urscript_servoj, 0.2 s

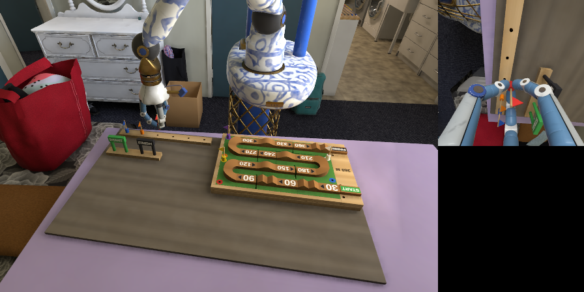R joints 27 44 -34 112 40 36 -62, 315 -348 85, 1 0 -100, 90 -43 1, 7, tips 0 -11 146, 10 5 146, -10 6 146. Torso joints 577. Base. Camera 1018 -97 594, -76 -5 -65, -7 100 0
servoj([0.4692, 0.7636, -0.5881, 1.9521, 0.7064, 0.6335, -1.0743])
rq_move(242)
set_thumb([0.000, -0.011, 0.146])
set_index([0.010, 0.005, 0.146])
set_middle([-0.010, 0.006, 0.146])
set_torso([0.577])
set_base([0.000, 0.000, 0.0000])

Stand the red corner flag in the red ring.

servoj([0.2770, 0.7664, -0.6788, 1.9754, 0.7804, 0.6776, -0.7538])
rq_move(255)
set_thumb([0.000, -0.005, 0.143])
set_index([0.000, 0.000, 0.140])
set_middle([-0.001, 0.000, 0.142])
set_torso([0.576])
set_base([0.000, 0.000, 0.0001])
